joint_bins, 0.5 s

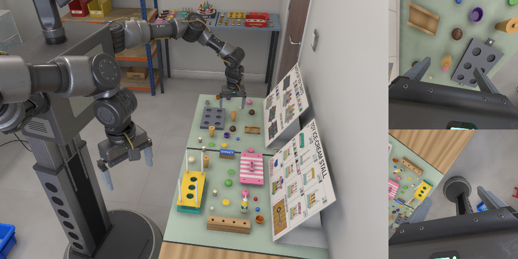R joints 139 36 -126 129 -63 27 -154, 415 -259 436, 0 0 -100, -47 -88 0, 110. L joints 83 57 -121 64 -56 10 33, 494 597 108, -1 2 -100, -93 -36 0, 104. Torso joints 857. Base. Camera 768 -727 1019, -27 74 -62, 94 33 -2

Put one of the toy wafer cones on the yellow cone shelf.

128 128 128 128 128 128 129 255 118 120 125 98 136 148 111 240 128 128 128 128
